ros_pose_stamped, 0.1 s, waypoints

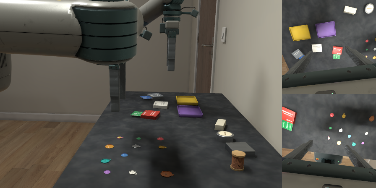R 474 65 920, 1 0 -100, 0 -100 0, 128. L 636 343 993, 0 0 -100, 0 -100 0, 128. Camera 591 -738 1135, -6 97 -23, 100 6 1
right_pose: {position: {x: 0.4740, y: 0.0647, z: 0.9203}, orientation: {x: 1.000, y: 0.001, z: 0.003, w: 0.000}}
right_gripper: {position: 0.1280}
left_pose: {position: {x: 0.6363, y: 0.3425, z: 0.9935}, orientation: {x: 1.000, y: 0.001, z: -0.001, w: 0.001}}
left_gripper: {position: 0.1280}

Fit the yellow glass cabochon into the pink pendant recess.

right_pose: {position: {x: 0.4746, y: 0.0649, z: 0.9235}, orientation: {x: 1.000, y: 0.001, z: 0.000, w: 0.000}}
left_pose: {position: {x: 0.6363, y: 0.3425, z: 0.9939}, orientation: {x: 1.000, y: 0.001, z: -0.001, w: 0.000}}
